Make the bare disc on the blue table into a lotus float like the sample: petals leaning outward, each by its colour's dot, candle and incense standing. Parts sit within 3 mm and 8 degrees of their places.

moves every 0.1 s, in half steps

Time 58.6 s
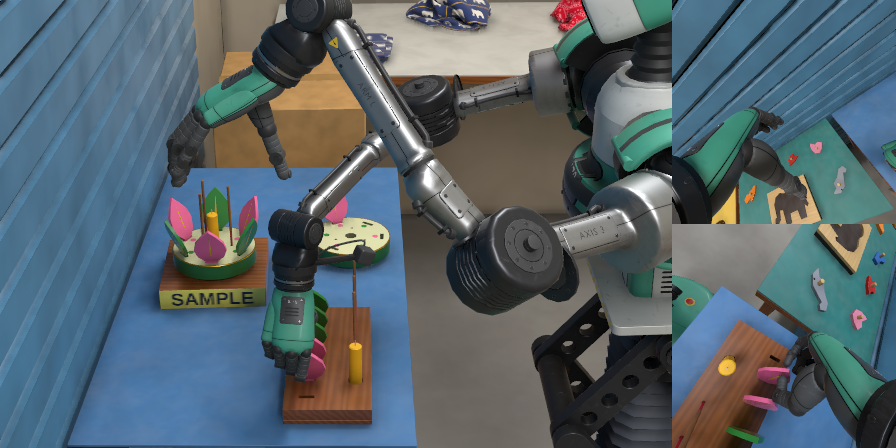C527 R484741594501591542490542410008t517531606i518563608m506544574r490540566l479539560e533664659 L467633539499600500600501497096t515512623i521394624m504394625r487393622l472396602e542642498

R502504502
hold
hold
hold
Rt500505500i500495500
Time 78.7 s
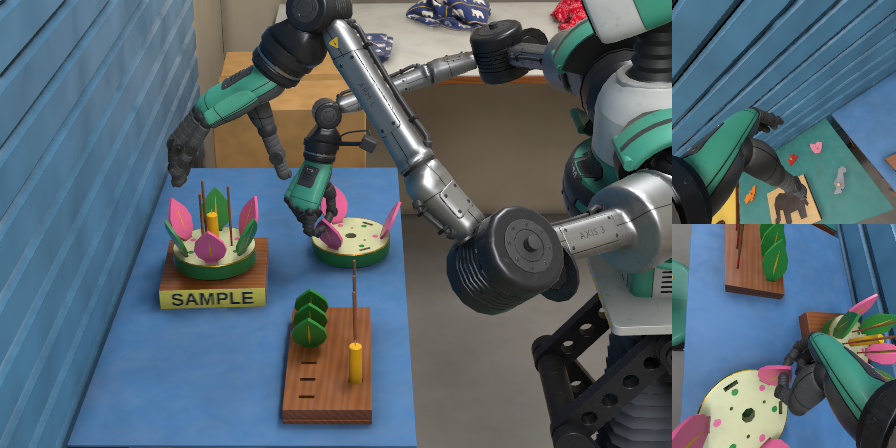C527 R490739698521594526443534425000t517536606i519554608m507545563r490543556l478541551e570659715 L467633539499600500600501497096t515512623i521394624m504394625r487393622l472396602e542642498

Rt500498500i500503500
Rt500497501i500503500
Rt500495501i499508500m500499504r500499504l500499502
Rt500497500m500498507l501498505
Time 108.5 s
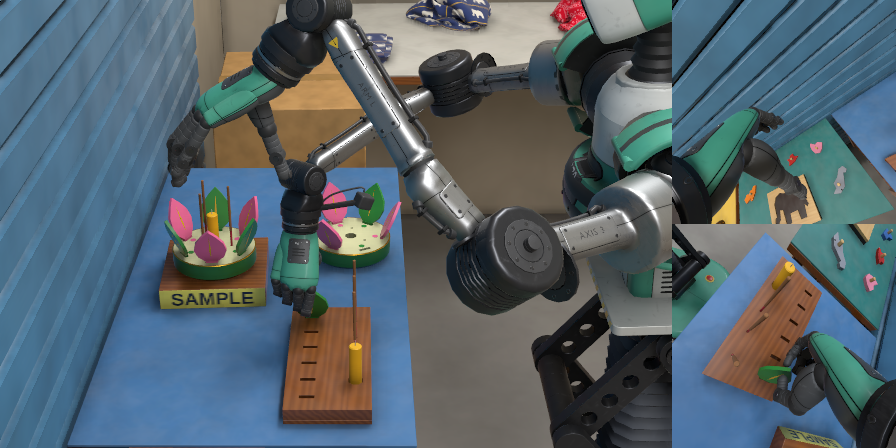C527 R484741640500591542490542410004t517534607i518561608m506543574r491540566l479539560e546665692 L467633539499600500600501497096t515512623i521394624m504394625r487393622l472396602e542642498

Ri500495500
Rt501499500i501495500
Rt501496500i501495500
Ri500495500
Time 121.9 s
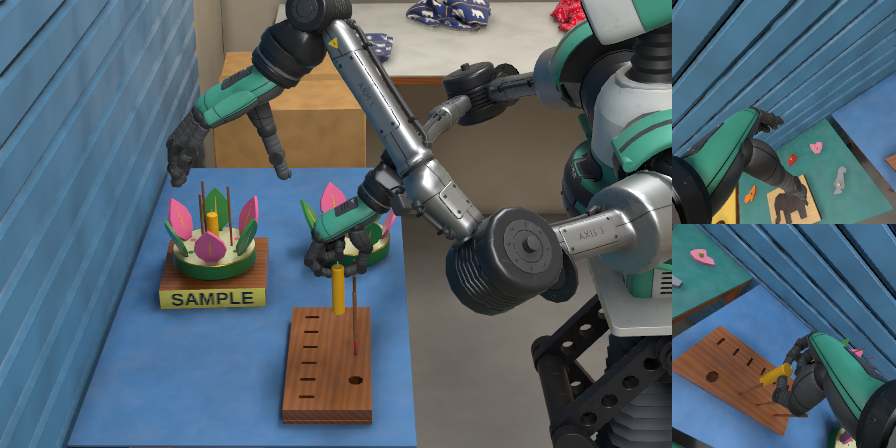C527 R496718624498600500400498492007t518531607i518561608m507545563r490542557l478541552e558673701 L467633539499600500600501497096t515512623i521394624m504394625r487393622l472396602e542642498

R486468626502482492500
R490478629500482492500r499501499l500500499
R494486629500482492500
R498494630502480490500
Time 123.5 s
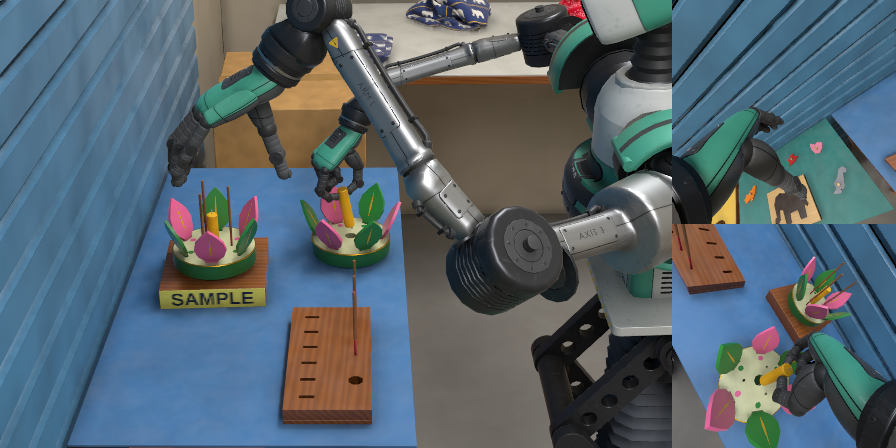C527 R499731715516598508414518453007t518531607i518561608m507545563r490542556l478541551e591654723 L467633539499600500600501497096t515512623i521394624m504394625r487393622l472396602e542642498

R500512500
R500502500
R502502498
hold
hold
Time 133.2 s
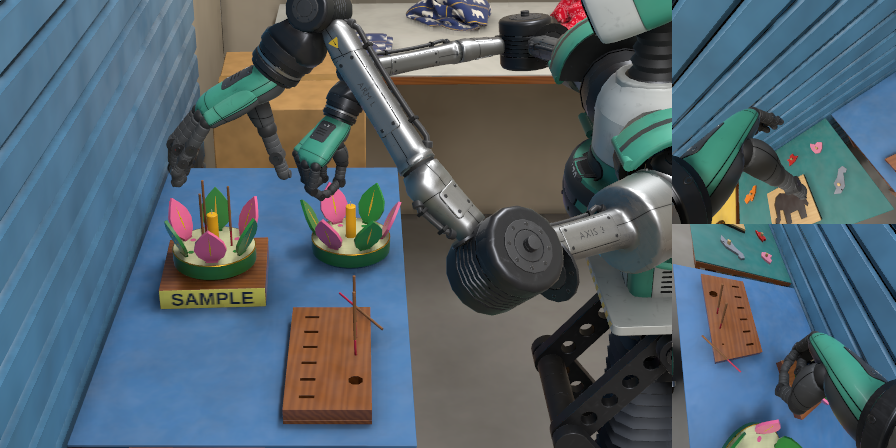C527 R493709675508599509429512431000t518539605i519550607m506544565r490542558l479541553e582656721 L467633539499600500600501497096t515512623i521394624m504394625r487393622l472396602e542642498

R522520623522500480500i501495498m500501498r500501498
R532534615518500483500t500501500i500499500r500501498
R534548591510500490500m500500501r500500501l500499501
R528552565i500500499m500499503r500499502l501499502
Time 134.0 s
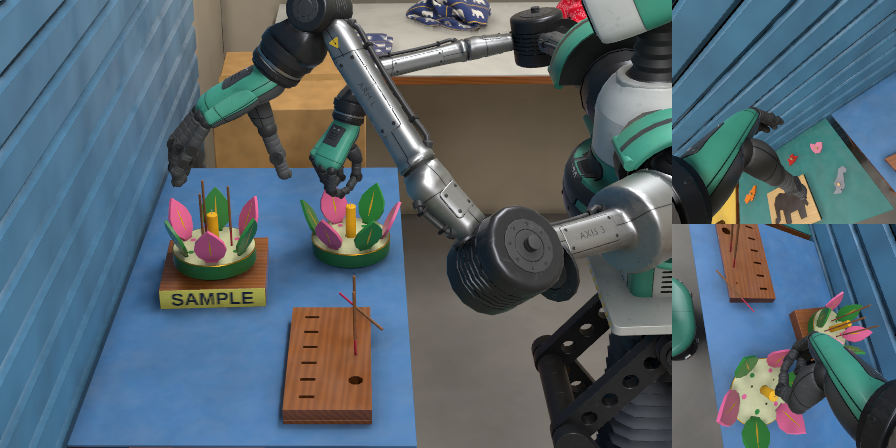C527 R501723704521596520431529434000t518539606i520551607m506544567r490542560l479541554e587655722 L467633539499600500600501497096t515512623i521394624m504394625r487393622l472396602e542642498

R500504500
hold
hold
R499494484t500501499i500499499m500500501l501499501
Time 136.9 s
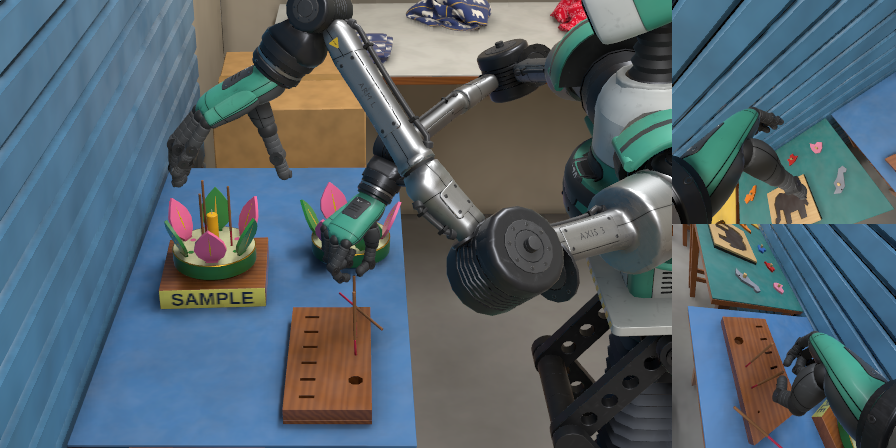C527 R502727629494600496428493431007t517531607i518563608m507543574r490541566l478539559e574668715 L467633539499600500600501497096t515512623i521394624m504394625r487393622l472396602e542642498

R500530500
R500518500
R500508500
R500502500
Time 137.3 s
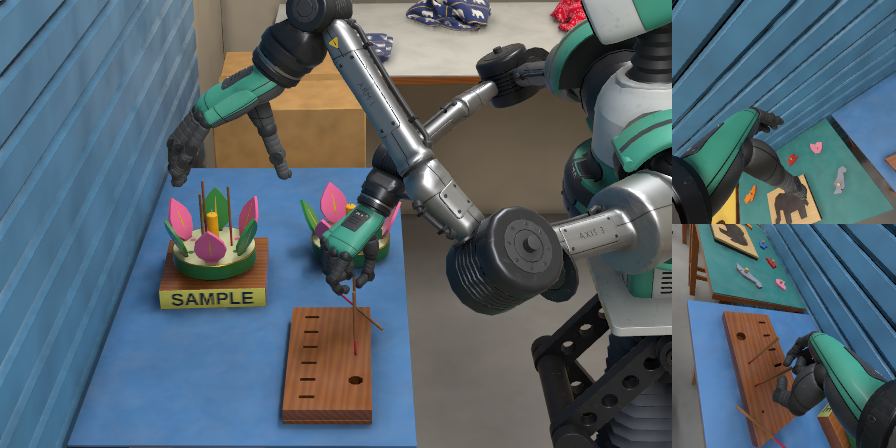C527 R502731629494600496428493431007t517531607i518563608m507543574r490541566l478539559e574670714 L467633539499600500600501497096t515512623i521394624m504394625r487393622l472396602e542642498

hold
hold
R502500500
R502500498
R502500498500500498500
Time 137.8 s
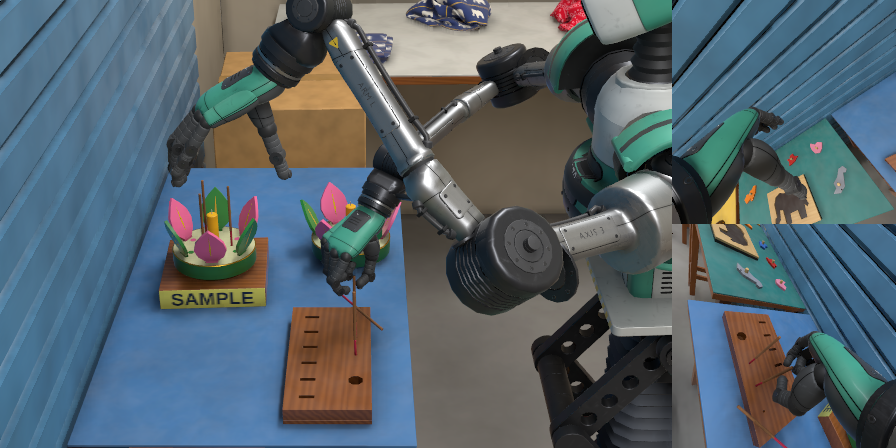C527 R503731629495600496428493431007t517531607i518563608m507543574r490541566l478539559e574670714 L467633539499600500600501497096t515512623i521394624m504394625r487393622l472396602e542642498

hold
hold
Rt500503500i500497500
Rt500505500i500495500
Ri501495500
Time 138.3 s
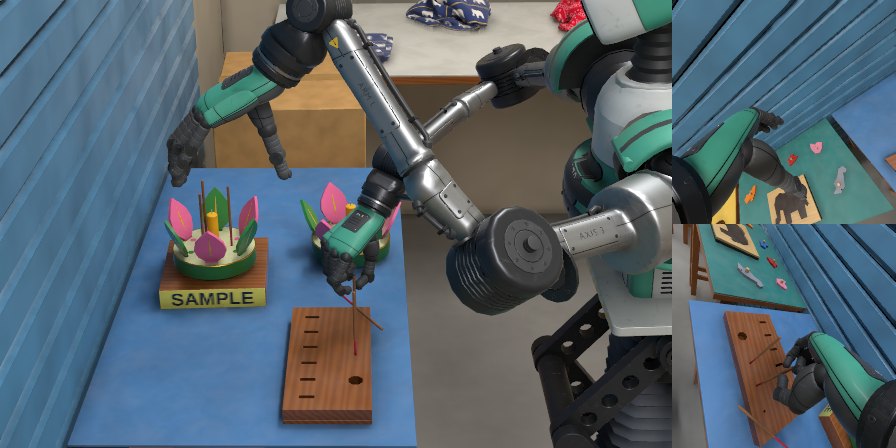C527 R503731629495600496428494431002t517535607i518560608m507543574r490541566l478539559e574670714 L467633539499600500600501497096t515512623i521394624m504394625r487393622l472396602e542642498

Ri501494500
Ri501494500
Rt500501500i500495500
Rt500502499i500495499
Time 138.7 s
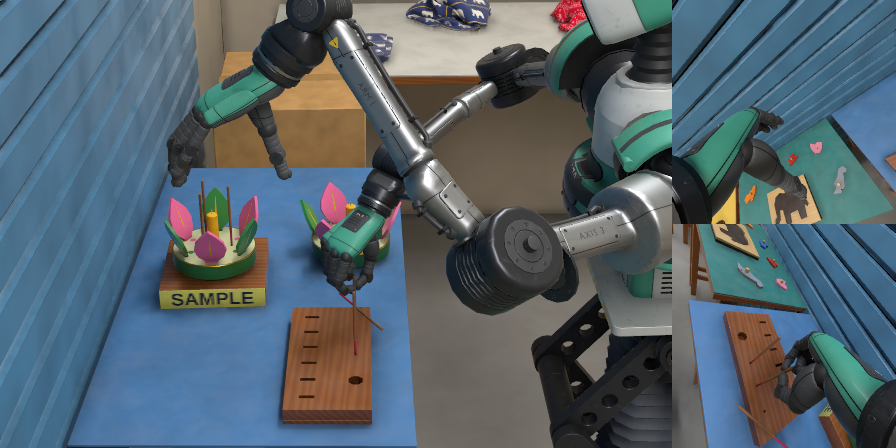C527 R503731629495600496428494431000t517536607i519554609m507543574r490541566l478539559e574670714 L467633539499600500600501497096t515512623i521394624m504394625r487393622l472396602e542642498

Rt500499499i500499499
Rt501501498i501497498m500500499r500500499l500500499
Rt501504497i501495497m500500497r500500497l501500497
Rt501505497i501495497
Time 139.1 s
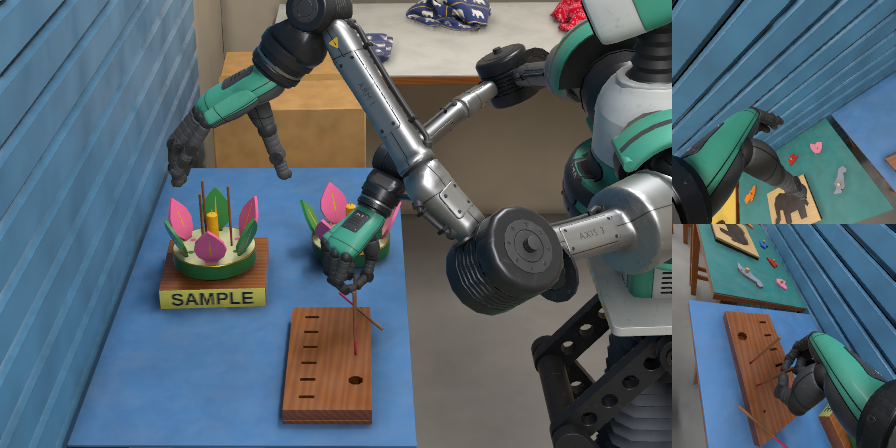C527 R503731629495600496428494431000t518536606i519552607m507544572r490541564l479539558e574670714 L467633539499600500600501497096t515512623i521394624m504394625r487393622l472396602e542642498

Rt500506497i501494497m500500497r500500497
Rm500500497r500500497l501501497
Rm500500497
Rt501506498m500500497r500500497
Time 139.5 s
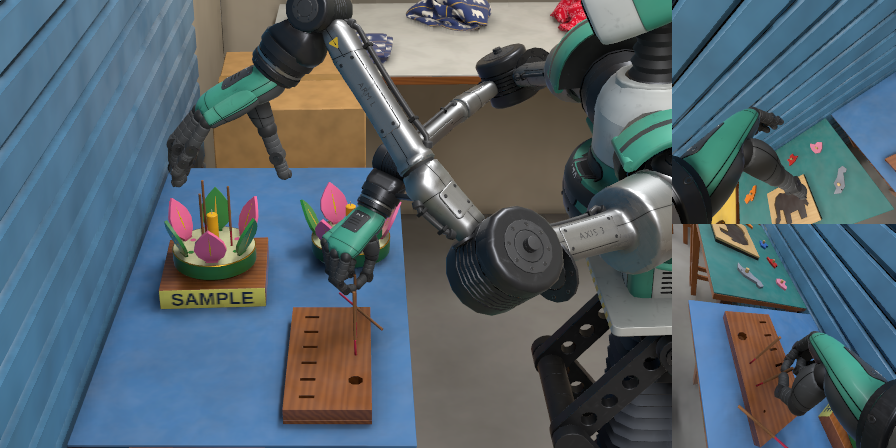C527 R503731629495600496428494431000t517536605i519552608m507544569r490541560l479540554e574670714 L467633539499600500600501497096t515512623i521394624m504394625r487393622l472396602e542642498

R500498500m500500497r500501497l500500498
R500492500
R500484500m500500497r500501498l500501498
R500472500
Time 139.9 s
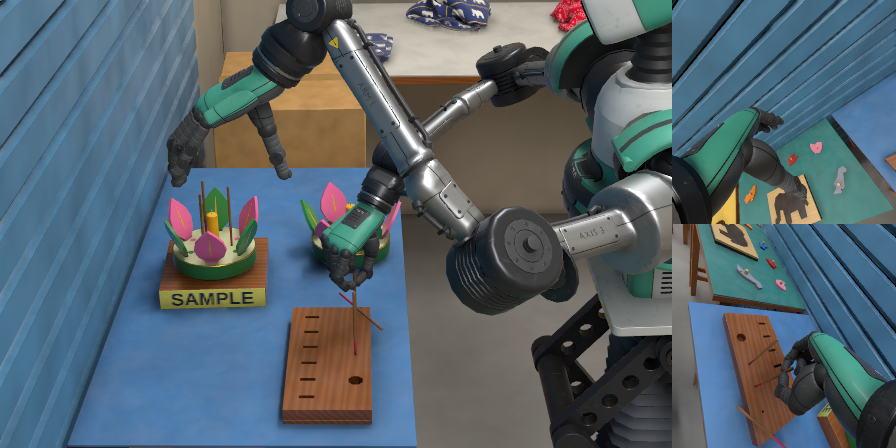C527 R503729629495600496428494431000t518537606i519552608m507544565r490541558l479540552e574669714 L467633539499600500600501497096t515512623i521394624m504394625r487393622l472396602e542642498

R500460502m500500497r499501498l500501499
R498448518
R494440542m500501499r499501499l500501499
R487440571503500496500
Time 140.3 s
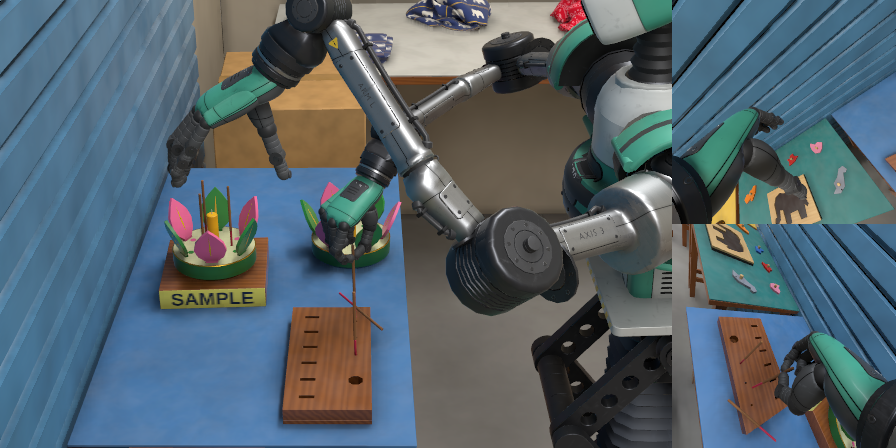C527 R502718635495600496428494431000t518537606i519552608m507544563r490542556l478541551e576664717 L467633539499600500600501497096t515512623i521394624m504394625r487393622l472396602e542642498

R483440594507500493500
R477450614510500490500
R473460621513500486500
R472474625515500485500
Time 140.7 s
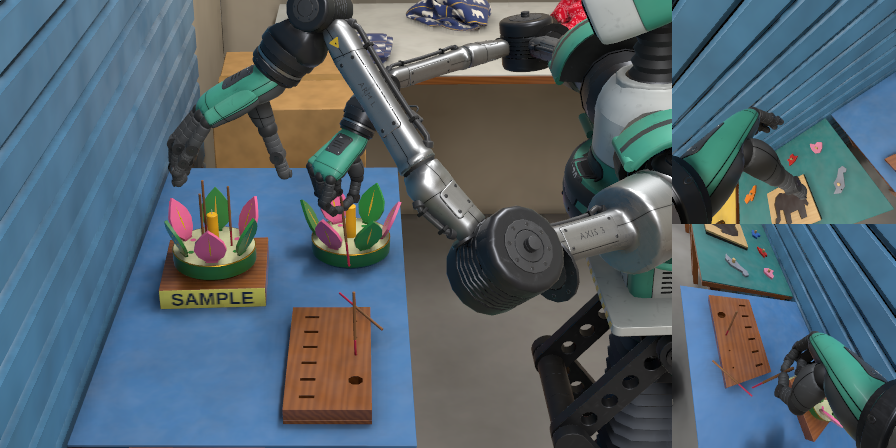C527 R497708659503600504428505431000t518537606i519552608m507545563r490542556l478542551e582656721 L467633539499600500600501497096t515512623i521394624m504394625r487393622l472396602e542642498

R474488627515500485500
R480504629515500485500
R490518629515500485500
R508532622515500485500
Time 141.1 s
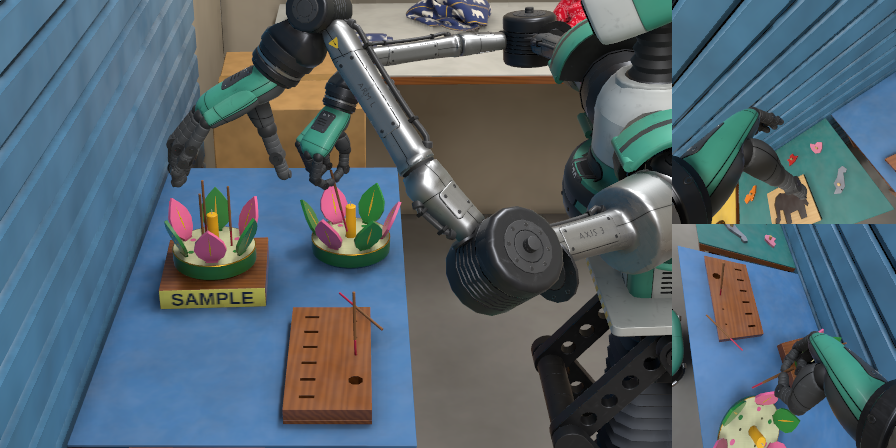C527 R495710687514598514429520432000t518537606i519552608m507545563r490542556l478542551e583655721 L467633539499600500600501497096t515512623i521394624m504394625r487393622l472396602e542642498

R525544609515500487500
R534550584512500492500
R531550557507500495500
R520542531
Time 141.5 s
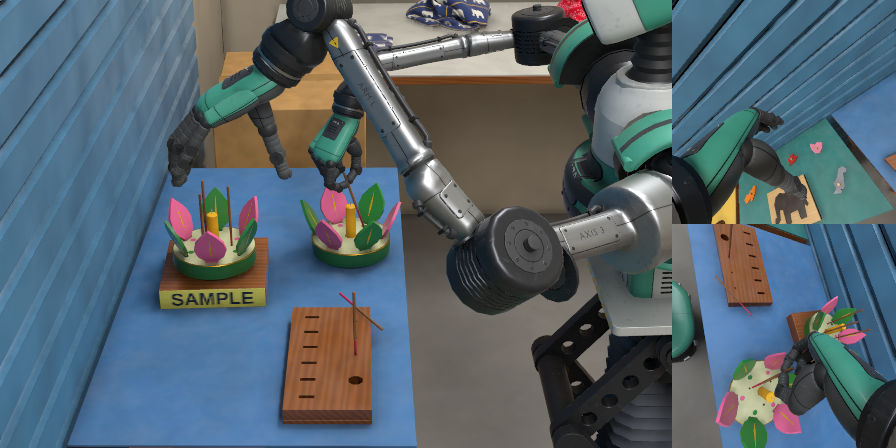C527 R502720703520596520431528434000t518537606i519552608m507545563r490542556l478542551e588654722 L467633539499600500600501497096t515512623i521394624m504394625r487393622l472396602e542642498

R506532509
R500518500
R500510498
hold
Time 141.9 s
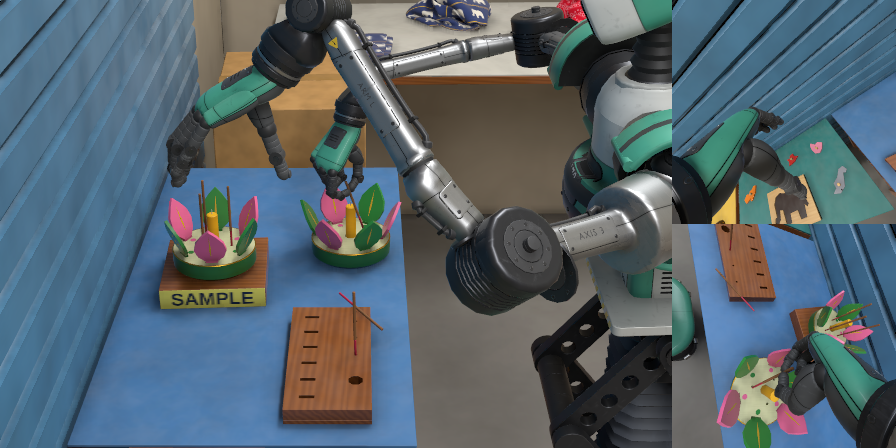C527 R502724704520596520431529434000t518537606i519552608m507545563r490542556l478542551e588654722 L467633539499600500600501497096t515512623i521394624m504394625r487393622l472396602e542642498

hold
R500498500
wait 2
R498504500502500500500
R498508500
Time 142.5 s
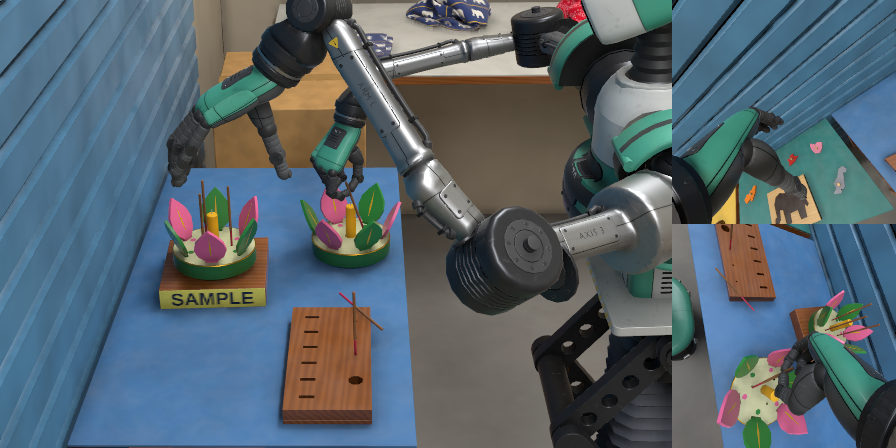C527 R502724704520596521431529434000t518537606i519552608m507545563r490542556l478542551e588655722 L467633539499600500600501497096t515512623i521394624m504394625r487393622l472396602e542642498

R498508500502500498500
R498504500
hold
hold
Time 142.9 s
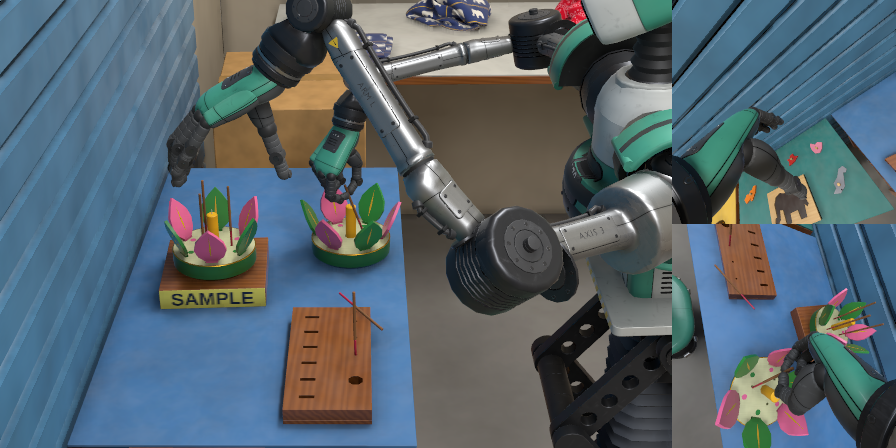C527 R501725704521595522431530434000t518537606i519552608m507545563r490542556l478542551e587655722 L467633539499600500600501497096t515512623i521394624m504394625r487393622l472396602e542642498

hold
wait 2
R500504500e502494500
R500508500500500502500e502496500
R500508500e500498500
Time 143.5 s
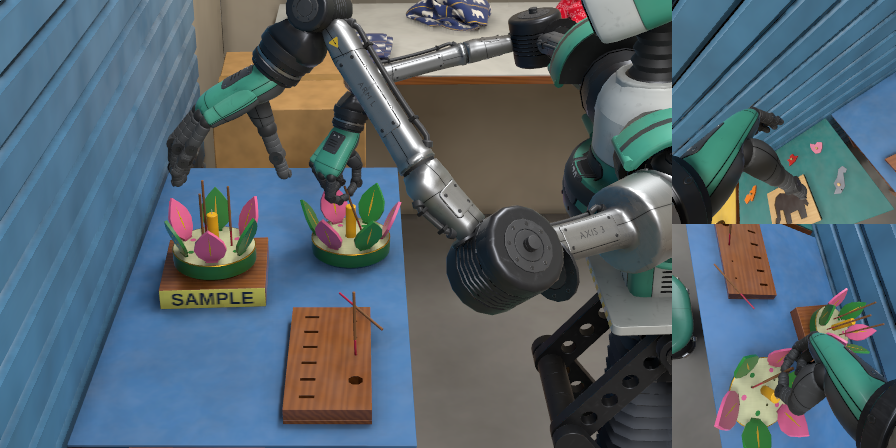C527 R501726704520596522431529434000t518537606i519552608m507545563r490542556l478542551e587655722 L467633539499600500600501497096t515512623i521394624m504394625r487393622l472396602e542642498

R500508500
R498504498
hold
R498500498498500502500
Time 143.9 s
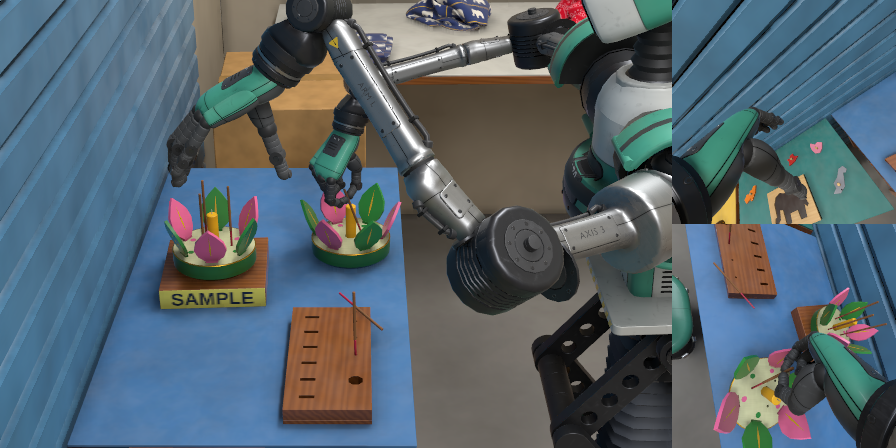C527 R501727703520596522431529434000t518537606i519552608m507545563r490542556l478542551e587655722 L467633539499600500600501497096t515512623i521394624m504394625r487393622l472396602e542642498

R500498500495500503500
R507496507490500510500
R516494513484498517500
R524494521479500522500
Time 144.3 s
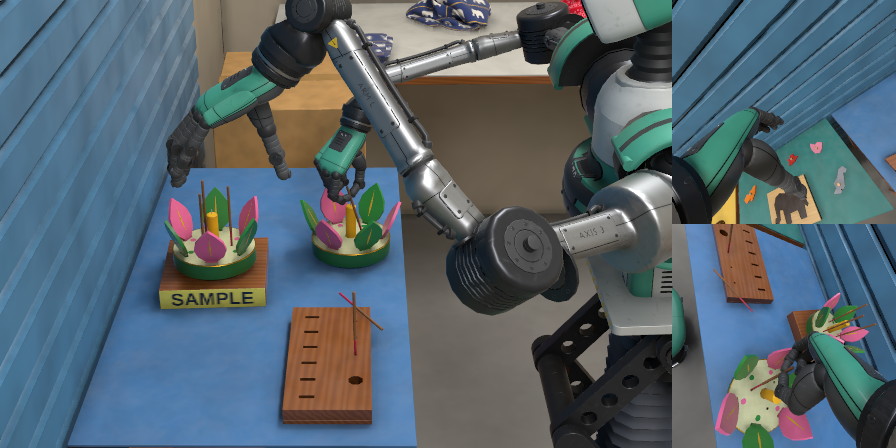C527 R503727705511599513429517432000t518537606i519552608m507545563r490542556l478542551e591653723 L467633539499600500600501497096t515512623i521394624m504394625r487393622l472396602e542642498

R526496524477500524500
R518498520482500517500
R508500512490500508500
R501500504
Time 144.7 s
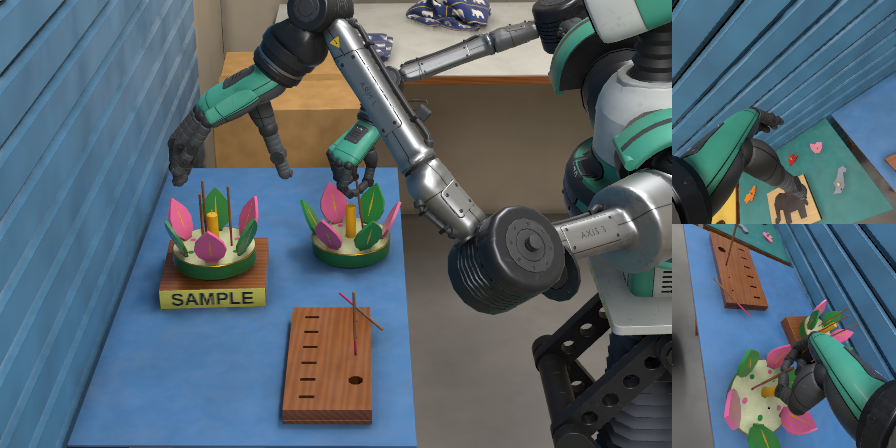C527 R505726708500600503428502431000t518537606i519552608m507545563r490542556l478542551e598648724 L468633539499600500600501497096t515512623i521394624m504394625r487393622l472396602e542642498

R500500500500502502500
hold
R502500500500500500500
hold
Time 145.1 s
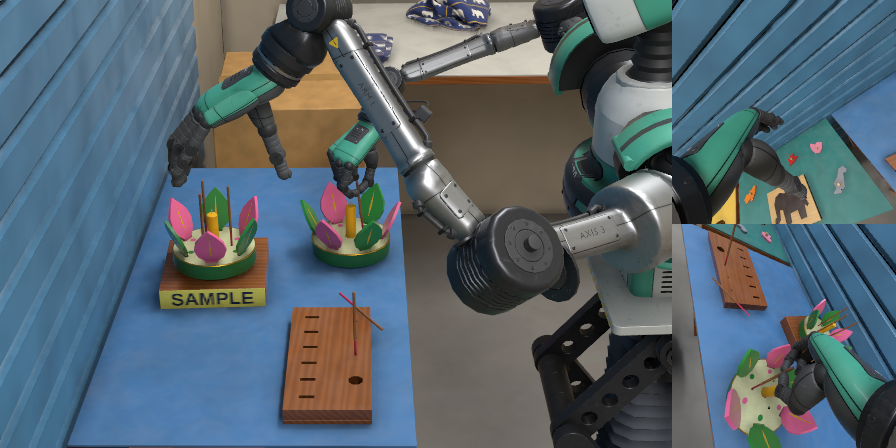C527 R506726708500600503428502431000t518537606i519552608m507545563r490542556l478542551e599648724 L467633539499600500600501497096t515512623i521394624m504394625r487393622l472396602e542642498

hold
R509504506493500507500
R518508514485500513500
R517512516487500512500
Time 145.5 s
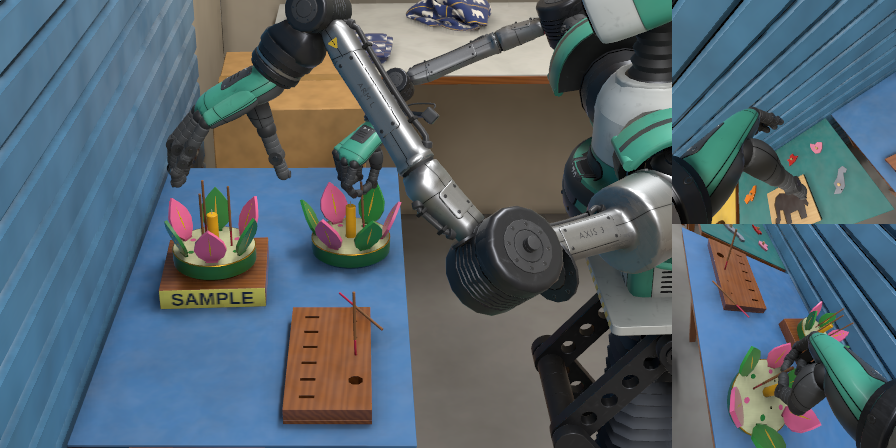C527 R508728709494600497428493431000t518537606i519552608m507545563r490542556l478542551e601646725 L467633539499600500600501497096t515512623i521394624m504394625r487393622l472396602e542642498

R508512510494500507500
R504510503
R500508500
hold
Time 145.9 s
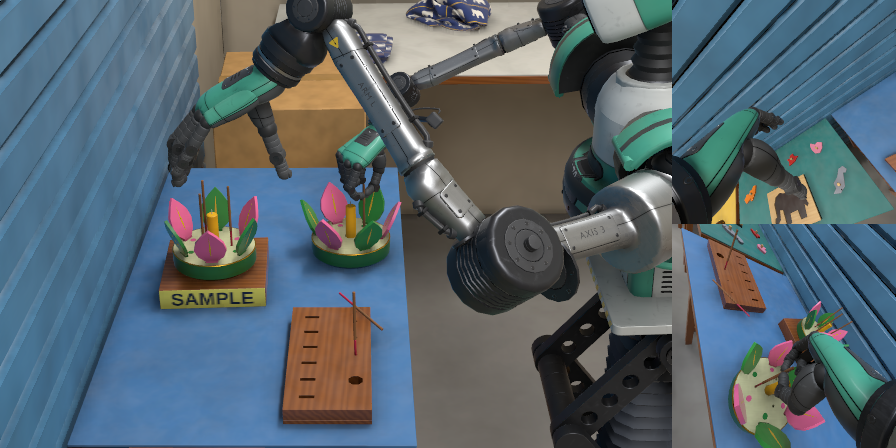C527 R508729710492600495428491431000t518537606i519552608m507545563r490542556l478542551e601646725 L467633539499600500600501497096t515512623i521394624m504394625r487393622l472396602e542642498

R500502500
R502502500
hold
Rt501504498i501496497
Rt500501499i500498499
Rt500499500i500501500
Rt500499500
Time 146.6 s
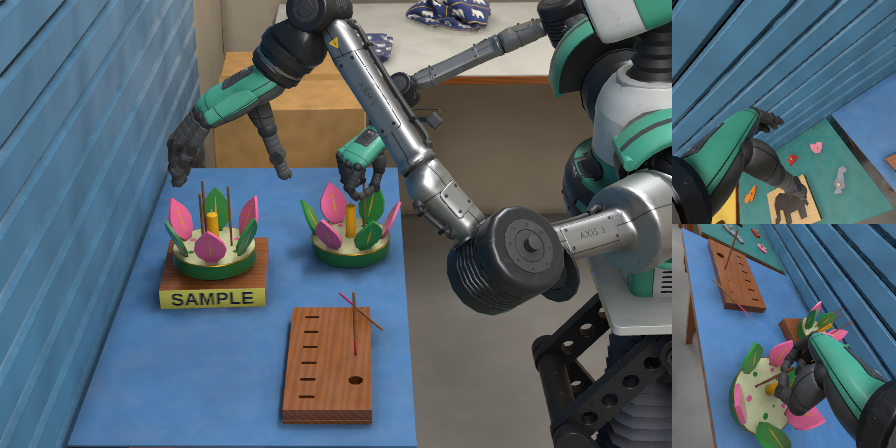C527 R508730710492600495428491431000t517536606i519552608m507545563r490542556l478542551e601646725 L467633539499600500600501497096t515512623i521394624m504394625r487393622l472396602e542642498

Rt500498500i500502500
Rt500497500i500503500
Rt500494501i499508500m500500502r500499501l500499501
Rt500494501i499509500m500499506r500497503
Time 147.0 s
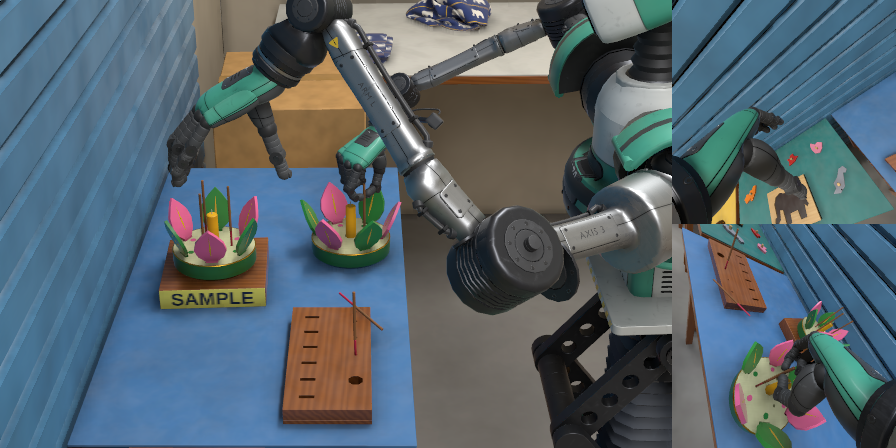C527 R508730710492600495428491431003t517532606i519556608m507545564r490542556l478542551e601646725 L467633539499600500600501497096t515512623i521394624m504394625r487393622l472396602e542642498

Rt500498500i499507500m500498507r500498506l501498505
Rt500501500m499499507l500499504
R500498500m499500505l501498504
R500492500r500500502l500499504
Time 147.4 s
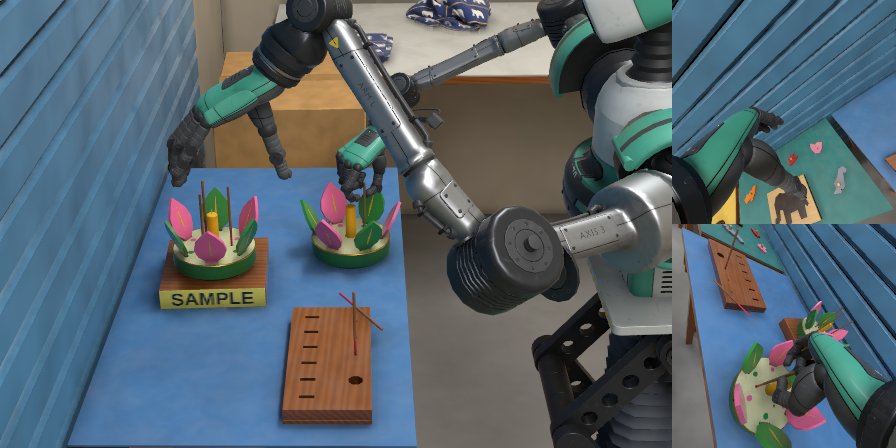C527 R508730710492600495428491431008t517531606i518563608m506543572r490540562l478539556e601646725 L467633539499600500600501497096t515512623i521394624m504394625r487393622l472396602e542642498

R500482500m500500502r500500502
R500470500r500500502
R501462496r500500502
R499456475r500500502l501500501
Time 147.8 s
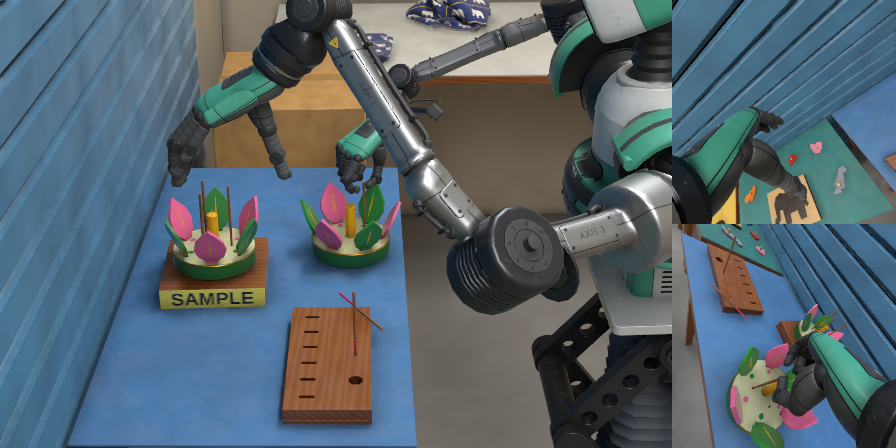C527 R508724710492600495428491431007t517531606i518563608m506543574r490540564l478539559e603644725 L467633539499600500600501497096t515512623i521394624m504394625r487393622l472396602e542642498

R498456451500504500500
R498464420500514500500
R497470397498524500500
R497478393498530500500
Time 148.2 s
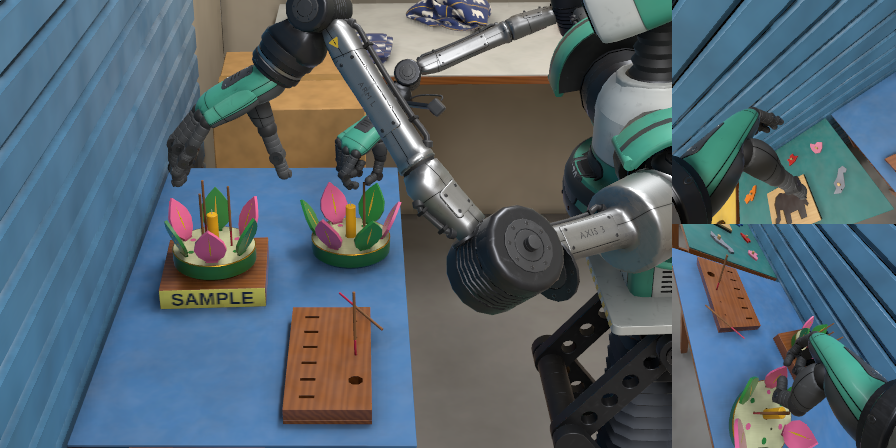C527 R507717695492600496422492438007t517531606i518563608m506543574r490540566l479539560e605641725 L467633539499600500600501497096t515512623i521394624m504394625r487393622l472396602e542642498

R498486402498532500500
R499490406498534500500
R498492408498534500500
R498494410500536500500
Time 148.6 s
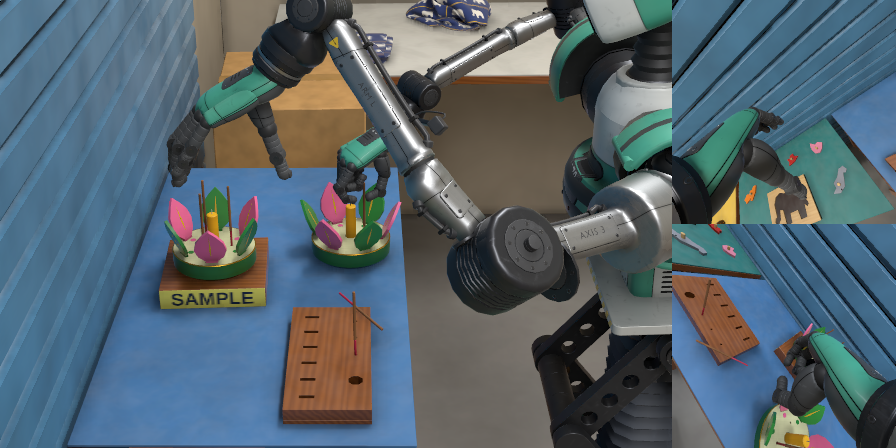C527 R507714674492600498409492459007t517531606i518563608m506543574r490540566l479539560e603642725 L467633539499600500600501497096t515512623i521394624m504394625r487393622l472396602e542642498

R497496407500540500500
R493496392500546500500
R492498378500552500500e391608465
R492500372500554500500
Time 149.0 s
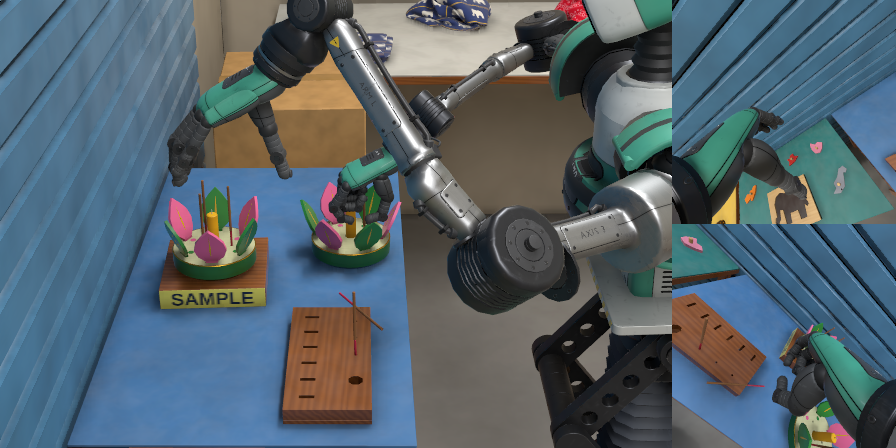C527 R506714652492600500401492490007t517531606i518563608m506543574r490540566l479539560e587659721 L468633539499600500600501497096t515512623i521394624m504394625r487393622l472396602e542642498

R491504374500550500500
R494512378500542498500
R497518387502534498500
R497526407502524500500e429554400
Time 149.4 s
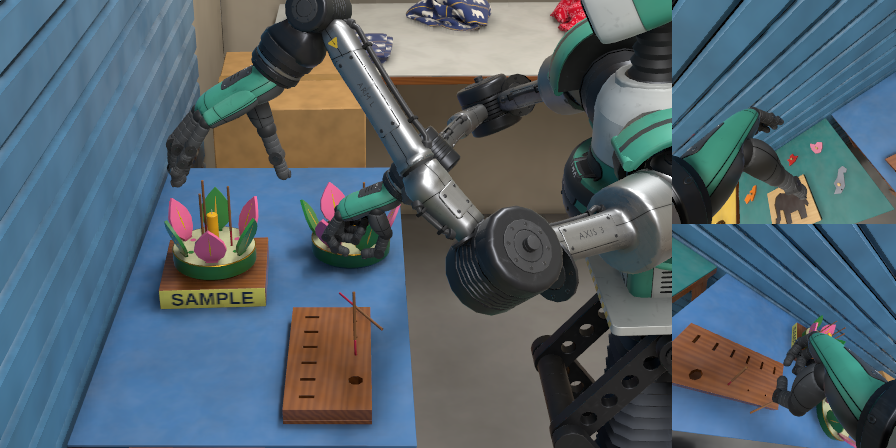C527 R504716627492600502403492521007t517531606i518563608m506543574r490540566l479539560e562681700 L467633539499600500600501497096t515512623i521394624m504394625r487393622l472396602e542642498

R497528436502516500500
R498526469
R502522490
R502516500
